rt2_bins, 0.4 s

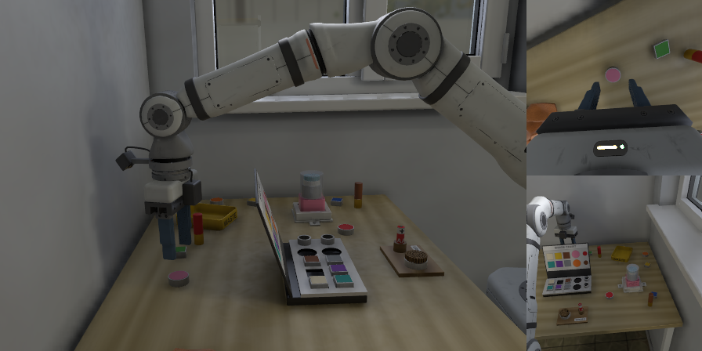R 727 22 70, -1 0 -100, -16 -99 0, 52. Base. Camera 507 719 377, 10 -96 -25, -100 -9 -2

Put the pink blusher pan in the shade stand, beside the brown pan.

0 130 129 109 128 127 126 134 128 128 128
